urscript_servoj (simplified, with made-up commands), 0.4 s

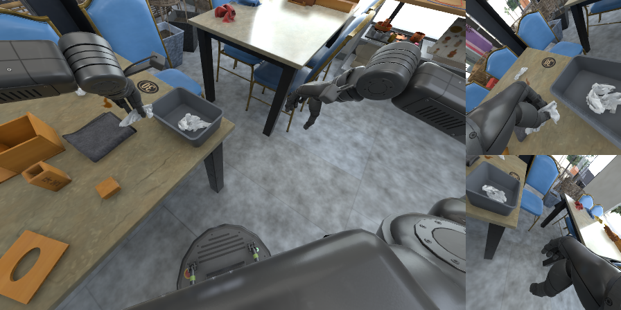R joints 67 88 -48 130 77 -67 33, 418 -329 150, 0 0 -100, 98 20 0, 68, tips 15 5 125, 21 88 126, 4 88 126, -12 89 122, -28 89 109. L joints 120 34 -110 106 67 -77 93, 554 135 146, 0 0 -100, -96 -28 0, 0, tips 15 -39 125, 21 -51 126, 5 -48 126, -12 -47 122, -28 -87 110. Torso joints 191. Base. Camera 139 -22 497, 48 -17 -86, -27 -96 4
right: servoj([1.1660, 1.5356, -0.8376, 2.2697, 1.3360, -1.1615, 0.5751])
right: rq_move(74)
right: set_thumb([0.015, 0.005, 0.125])
right: set_index([0.021, 0.088, 0.126])
right: set_middle([0.004, 0.088, 0.126])
right: set_ring([-0.012, 0.089, 0.122])
right: set_little([-0.028, 0.089, 0.109])
left: servoj([2.1011, 0.5867, -1.9261, 1.8553, 1.1774, -1.3376, 1.6235])
left: rq_move(255)
left: set_thumb([0.015, -0.039, 0.125])
left: set_index([0.021, -0.051, 0.126])
left: set_middle([0.005, -0.048, 0.126])
left: set_ring([-0.012, -0.047, 0.122])
left: set_little([-0.028, -0.087, 0.110])
set_torso([0.191])
set_base([0.000, 0.000, 0.0000])

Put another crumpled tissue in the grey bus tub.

right: servoj([1.1592, 1.5340, -0.8434, 2.2696, 1.3284, -1.1551, 0.5777])
right: rq_move(73)
right: set_thumb([0.015, 0.005, 0.124])
right: set_index([0.021, 0.088, 0.125])
right: set_little([-0.028, 0.091, 0.109])
left: servoj([2.0350, 0.2225, -1.9025, 1.3713, 1.2845, -1.4501, 1.7159])
left: set_thumb([0.020, -0.077, 0.105])
left: set_index([0.019, -0.028, 0.115])
left: set_middle([0.005, -0.036, 0.119])
left: set_little([-0.028, -0.086, 0.110])
set_torso([0.193])
set_base([0.000, 0.000, 0.0002])
